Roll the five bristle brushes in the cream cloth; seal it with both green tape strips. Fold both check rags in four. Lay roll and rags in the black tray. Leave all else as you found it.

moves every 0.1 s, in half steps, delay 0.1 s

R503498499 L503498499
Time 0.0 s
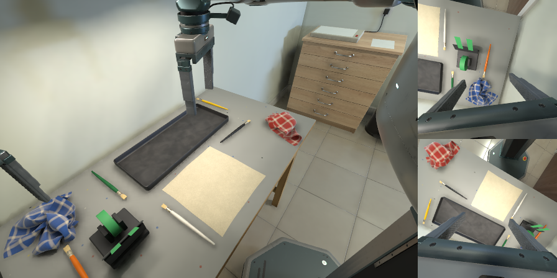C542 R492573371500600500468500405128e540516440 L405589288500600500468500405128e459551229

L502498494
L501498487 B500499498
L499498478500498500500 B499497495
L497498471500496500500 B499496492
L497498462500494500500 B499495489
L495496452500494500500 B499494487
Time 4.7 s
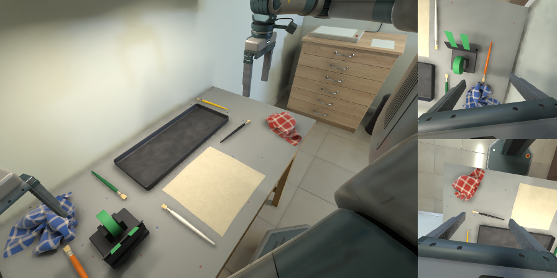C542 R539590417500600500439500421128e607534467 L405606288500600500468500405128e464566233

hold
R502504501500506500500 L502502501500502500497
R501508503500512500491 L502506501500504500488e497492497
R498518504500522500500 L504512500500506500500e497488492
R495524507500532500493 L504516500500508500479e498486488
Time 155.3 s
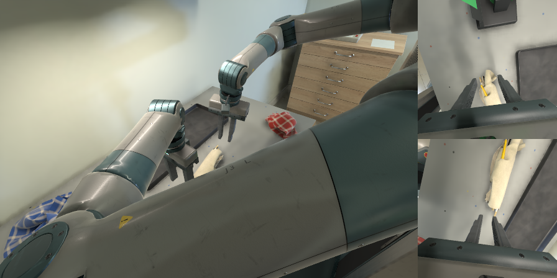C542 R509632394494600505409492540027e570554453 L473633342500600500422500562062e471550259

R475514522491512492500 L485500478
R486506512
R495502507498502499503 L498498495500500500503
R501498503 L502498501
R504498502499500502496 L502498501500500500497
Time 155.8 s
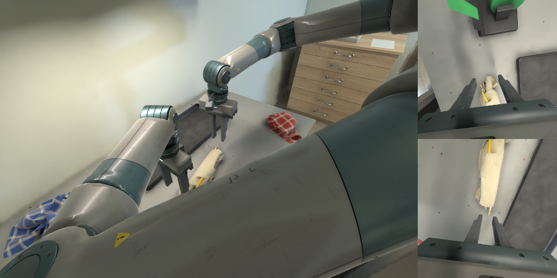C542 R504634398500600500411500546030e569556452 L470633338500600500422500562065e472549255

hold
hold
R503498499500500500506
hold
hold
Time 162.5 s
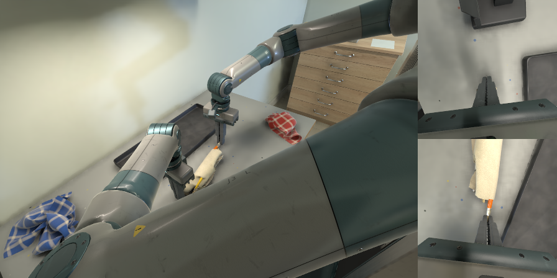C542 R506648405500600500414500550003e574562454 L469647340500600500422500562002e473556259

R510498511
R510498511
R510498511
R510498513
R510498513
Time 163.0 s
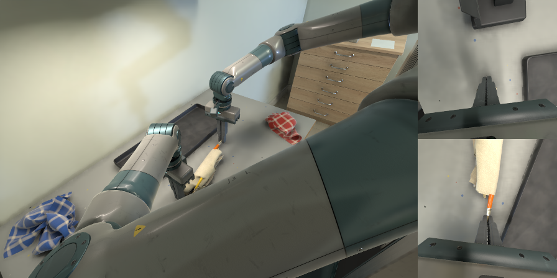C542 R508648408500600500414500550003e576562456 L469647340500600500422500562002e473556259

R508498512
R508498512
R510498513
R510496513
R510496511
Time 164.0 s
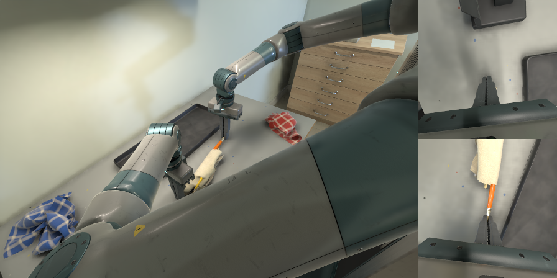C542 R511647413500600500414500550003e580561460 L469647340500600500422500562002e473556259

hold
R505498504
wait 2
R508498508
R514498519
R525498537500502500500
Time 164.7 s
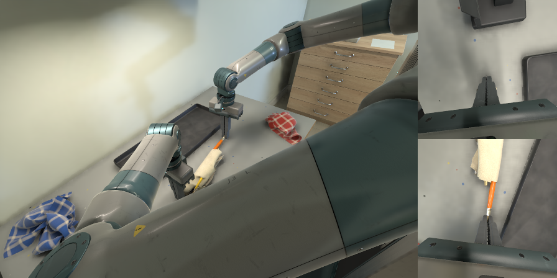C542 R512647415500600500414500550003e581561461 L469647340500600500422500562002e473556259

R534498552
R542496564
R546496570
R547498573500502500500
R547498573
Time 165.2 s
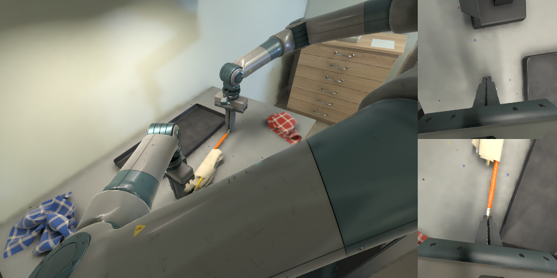C542 R518647426500600500414500551003e590560468 L470647340500600500422500562002e473556259

R547500573500504500500
R547498573500504500500
R547500573500506500500
R545498572501506498500
R544500569501508498500
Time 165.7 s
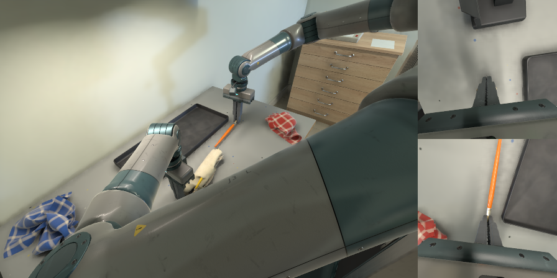C542 R528647442500600500415500553003e603557475 L470647340500600500422500562002e473556259

R540500565500508500500
R532500553
R525498537500506500500
R514498519
R508498508502502501500
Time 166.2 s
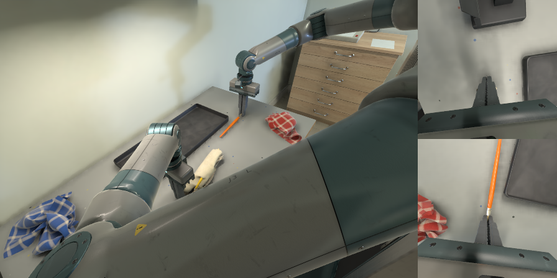C542 R535648455500600500418500557003e613555480 L470647340500600500422500562002e473556259

hold
hold
hold
R501498498500500500514
R500498500500500500507
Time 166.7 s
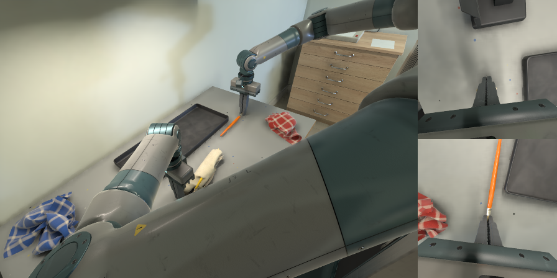C542 R536648456500600501419500558003e614555480 L470647340500600500422500562002e473556259

hold
hold
R503498499
hold
R503498499500500500510
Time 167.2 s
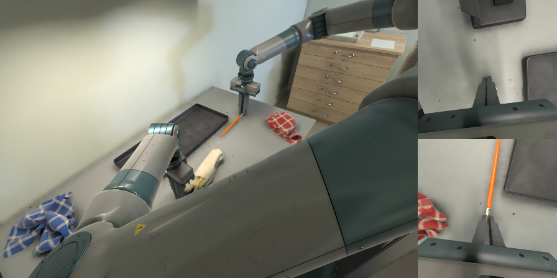C542 R536648456500600500419500558010e614555480 L470647340500600500422500562002e473556259

hold
hold
hold
hold
hold
R501486498
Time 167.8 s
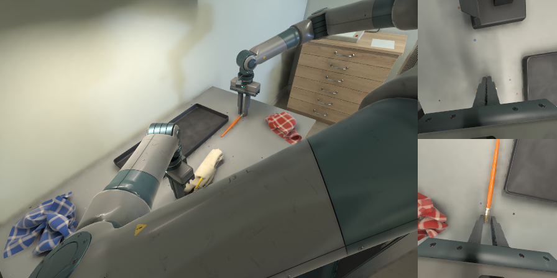C542 R536648456500600500419500558020e614555480 L470647340500600500422500562002e473556259

R497470492500500500504
R486450472500498500500
R475440448500494500497
R462444422500492500500e442480488
R454454409500490500500e428486480 Le498496506
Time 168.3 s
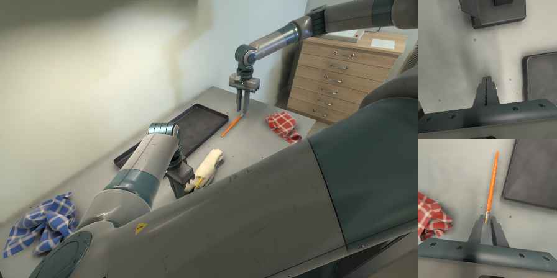C542 R533639450500600500418500557021e612553480 L470647340500600500422500562002e473556259

R450470400498490499500e419496470
R447478396498490499500
R447486396500490500500
R447492395500490500500
R447496395499488502500
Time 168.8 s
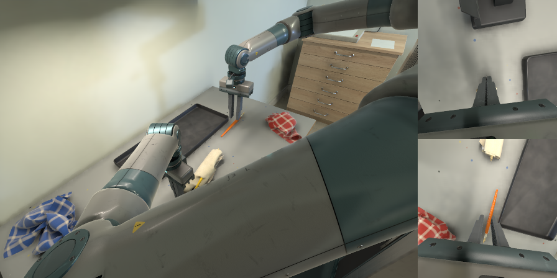C542 R522634429500600500414500550021e595551473 L469647340500600500422500562002e473555259

R447500395499488502500
R447502395499488502500
R447506396500490500500
R450514400500490500500
R454522409500492500500
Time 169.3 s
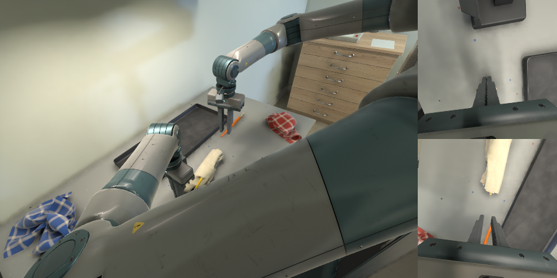C542 R510635406500600500410500543021e577554460 L469647340500600500422500562002e473555259

R468526434499494502500
R481526459499496502500
R494518484
hold
hold
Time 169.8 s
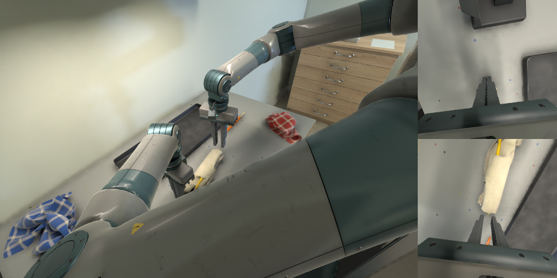C542 R504640394500600500408500539021e568558449 L469647340500600500422500562002e472555259

R503498499
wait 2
R502498501
R502500501
R502504501
R502510501500500500497
R504516500
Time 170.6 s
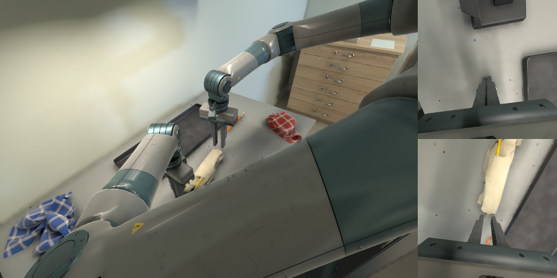C542 R504640394500600500408500539021e568559449 L469647340500600500422500562002e473555259

R503520499500500500497
R503522497
R500518496
R501514494
R499506493
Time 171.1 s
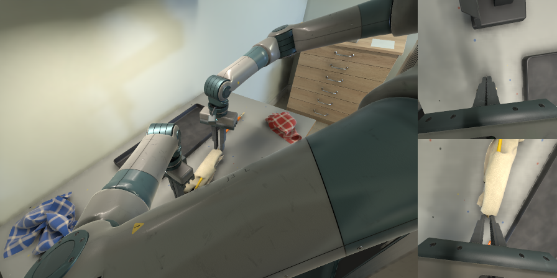C542 R504645394500600500408500539015e568561448 L469647340500600500422500562002e473555259

hold
R501498498502500501503
R503498499500500500497
hold
hold
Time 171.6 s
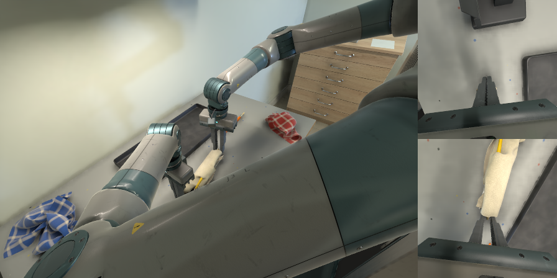C542 R504646393500600500408500539016e567562447 L469647340500600500422500562002e473555259

hold
hold
R504498502501500503497
hold
hold
R502498501500500500500
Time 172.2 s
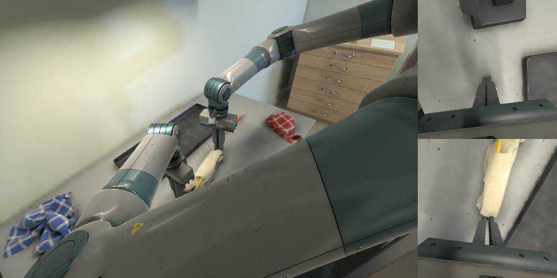C542 R504646393500600500408500539009e568562447 L469647340500600500422500562002e473555259

hold
R503498499500500500497
R503498499
hold
hold
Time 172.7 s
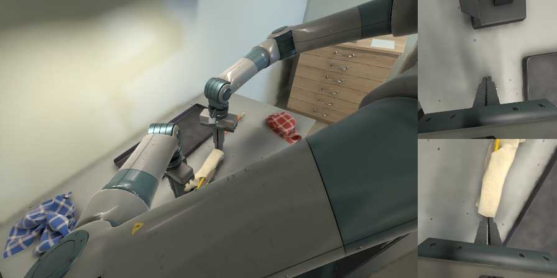C542 R504646393500600500408500539004e568562447 L469647340500600500422500562002e473555259

hold
hold
hold
hold
hold
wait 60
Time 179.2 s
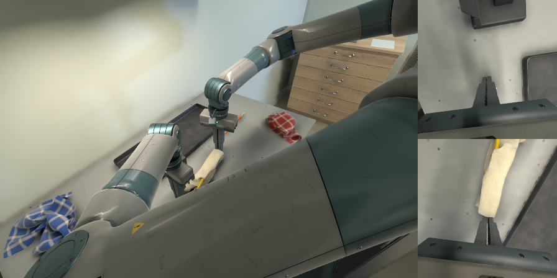C542 R504646393500600500408500539004e568562447 L469647340500600500422500562002e473555259

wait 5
R504498502
R504498506
R507498509
R508498512
R510498513
R509500515
R509500515
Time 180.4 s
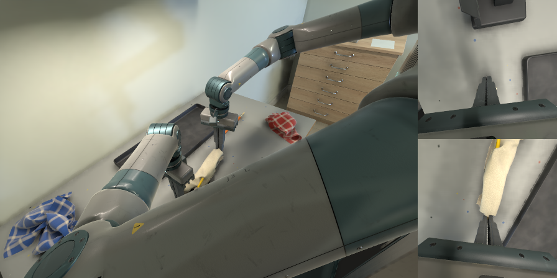C542 R505646394500600500408500539004e569562448 L469647340500600500422500562002e473555259

R509500515
R508498512
R508498512
R508498512
R509498515
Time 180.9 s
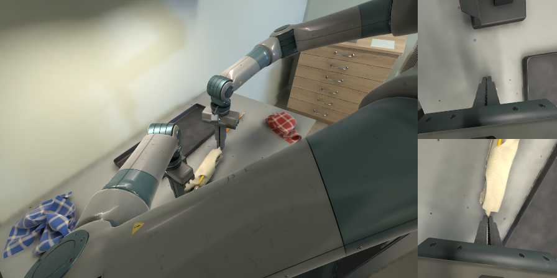C542 R506646397500600500408500539004e571561450 L469647340500600500422500562002e473555259

R509498515
R509500515
R510500513
R510500513500502500500
R510498513
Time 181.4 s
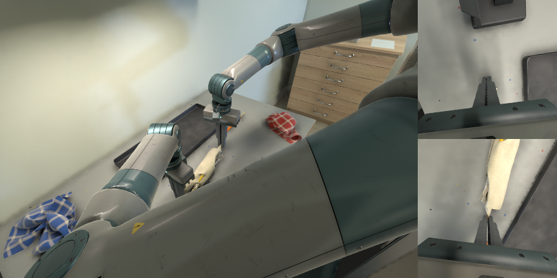C542 R507646400499600500408500539004e572561453 L470647340500600500422500562002e473555259

R509498515
R509498515
R510500517
R503498499500500500500 L502498501
hold
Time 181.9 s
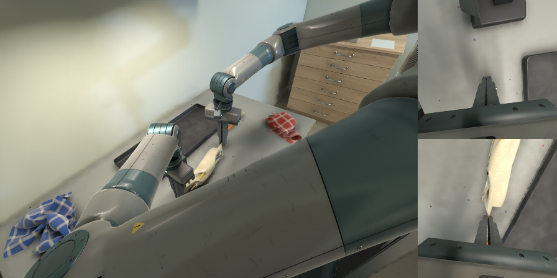C542 R508646402499600500408500540004e574561455 L470647340500600500422500562002e473555259

hold
R501498498
hold
hold
hold
R503500503
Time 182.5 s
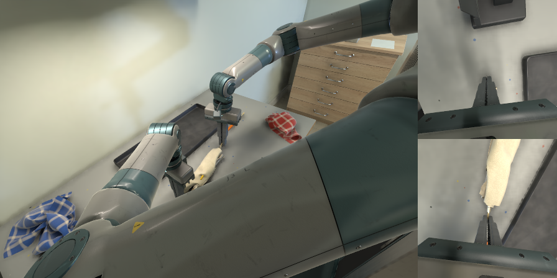C542 R508646402500600500408500540004e574561454 L470647340500600500422500562002e472555259

R504500506
R507500509501500498500
R509498510
R510498513
R510498513
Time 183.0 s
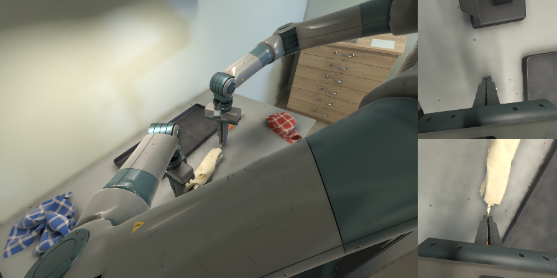C542 R509646403500600500408500540004e574561455 L470647340500600500422500562002e472555259

R510498513
R510498513
R509498515
R507498514
R508498512
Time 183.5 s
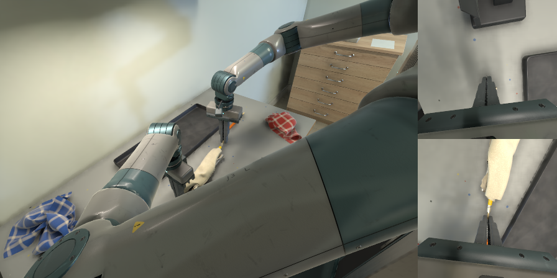C542 R510646406500600500408500540004e576561456 L470647340500600500422500562002e472555259

R508498512
R510500513
R510500513
R510500513
R510498513500502500500
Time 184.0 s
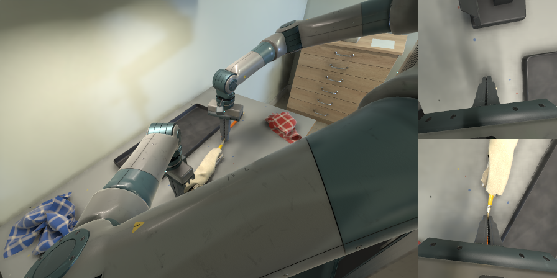C542 R511646409500600500408500540004e578560458 L470647340500600500422500562002e472555259

R507498514
R508498512
R508498512
R510498513
R509498515
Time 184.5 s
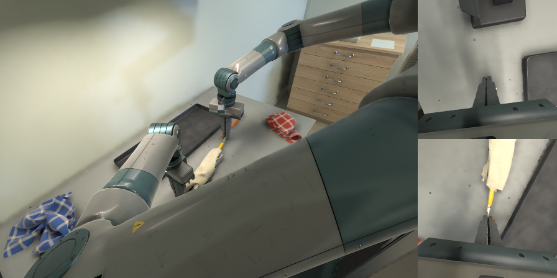C542 R513646412501600500409500541004e580560460 L470647340500600500422500562002e472555259

R509500515
R509500515
R508498512
R508498512
R508498512
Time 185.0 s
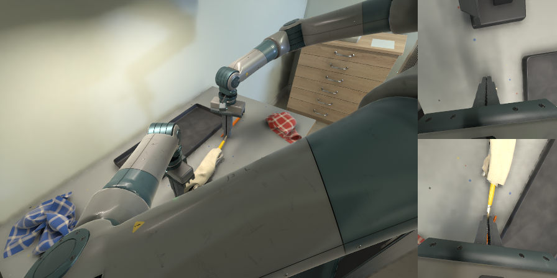C542 R514647415500600500409500541004e582560462 L470647340500600500422500562002e472555259

R510500513
R510498513
R509498515
R508498512
R508498512
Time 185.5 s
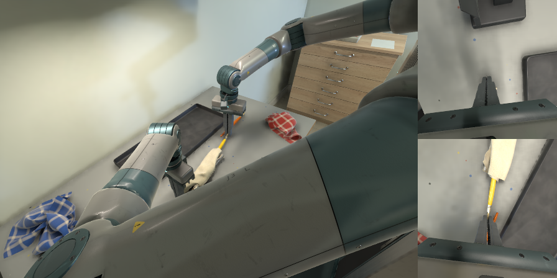C542 R515647418500600500409500541004e584559463 L470647340500600500422500562002e472555259

hold
hold
hold
R508498506500502500500
R515498515
